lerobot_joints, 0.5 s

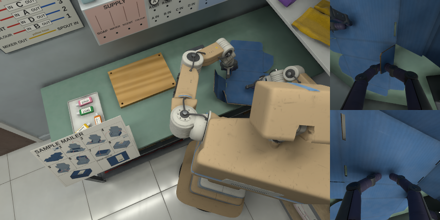R joints 63 3 -71 52 -62 -25 8, 488 -35 21, 20 29 -94, -42 89 18, 17, tips 0 -16 144, 0 18 147. L joints 79 12 -94 57 -54 -9 54, 550 108 66, 31 -25 -92, -15 94 -31, 0, tips 0 5 144, 0 -7 147. Torso joints 503. Base. Camera -218 246 1173, 35 14 -93, 27 -96 -4
{"right_j1.pos": 63.4, "right_j2.pos": 3.2, "right_j3.pos": -71.2, "right_j4.pos": 52.0, "right_j5.pos": -61.9, "right_j6.pos": -25.5, "right_j7.pos": 8.0, "right_grip.pos": 13, "right_thumb_x.pos": 0.0, "right_thumb_y.pos": -15.9, "right_thumb_z.pos": 144.4, "right_index_x.pos": 0.0, "right_index_y.pos": 17.5, "right_index_z.pos": 146.6, "left_j1.pos": 78.7, "left_j2.pos": 12.0, "left_j3.pos": -94.0, "left_j4.pos": 57.4, "left_j5.pos": -54.2, "left_j6.pos": -8.7, "left_j7.pos": 53.5, "left_grip.pos": 0, "left_thumb_x.pos": 0.0, "left_thumb_y.pos": 5.2, "left_thumb_z.pos": 143.5, "left_index_x.pos": 0.0, "left_index_y.pos": -7.1, "left_index_z.pos": 147.1, "t1.pos": 503.0, "forward.pos": 0.0, "left.pos": 0.0, "turn_left.pos": 0.0}

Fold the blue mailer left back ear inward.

{"right_j1.pos": 62.1, "right_j2.pos": 2.8, "right_j3.pos": -71.8, "right_j4.pos": 49.6, "right_j5.pos": -60.1, "right_j6.pos": -23.8, "right_j7.pos": 6.0, "right_grip.pos": 31, "right_thumb_x.pos": 0.0, "right_thumb_y.pos": -37.3, "right_thumb_z.pos": 150.5, "right_index_x.pos": 0.0, "right_index_y.pos": 17.9, "right_index_z.pos": 146.7, "left_j1.pos": 79.0, "left_j2.pos": 15.5, "left_j3.pos": -93.2, "left_j4.pos": 70.8, "left_j5.pos": -57.3, "left_j6.pos": -15.3, "left_j7.pos": 64.1, "left_grip.pos": 0, "left_thumb_x.pos": 0.0, "left_thumb_y.pos": -21.8, "left_thumb_z.pos": 126.5, "left_index_x.pos": 0.0, "left_index_y.pos": 39.0, "left_index_z.pos": 108.1, "t1.pos": 501.4, "forward.pos": 0.1, "left.pos": -0.2, "turn_left.pos": 0.0}
